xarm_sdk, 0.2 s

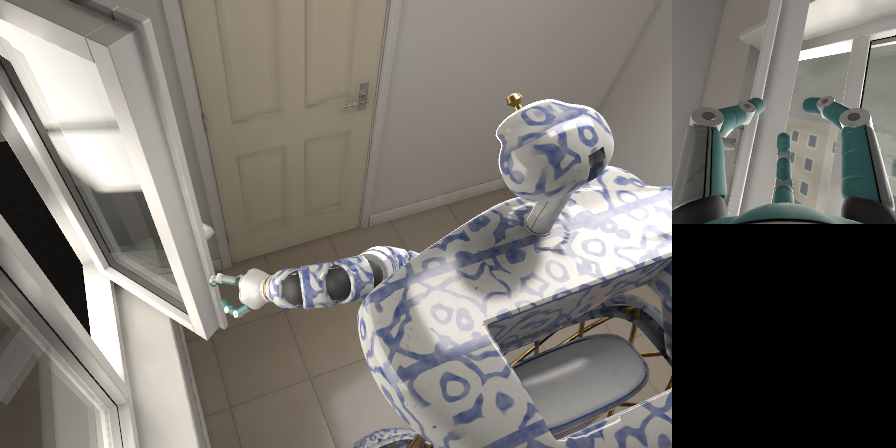R 424 469 1406, 57 59 -57, -58 78 24, 50, tips 0 -33 146, 29 17 147, -29 16 147. Camera -255 507 2490, 56 -26 -79, -37 -93 5
arm.set_servo_cartesian([424.4, 469.4, 1405.6, 157.5, 51.9, -161.7])
arm.set_gripper_position(302)
arm.move_thumb(0.0, -33.5, 146.1)
arm.move_index(28.5, 16.6, 146.8)
arm.move_middle(-28.8, 16.4, 146.6)

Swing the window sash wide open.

arm.set_servo_cartesian([407.5, 499.5, 1399.2, 163.8, 51.0, -161.5])
arm.move_index(27.8, 15.9, 146.8)
arm.move_middle(-28.8, 16.5, 146.7)
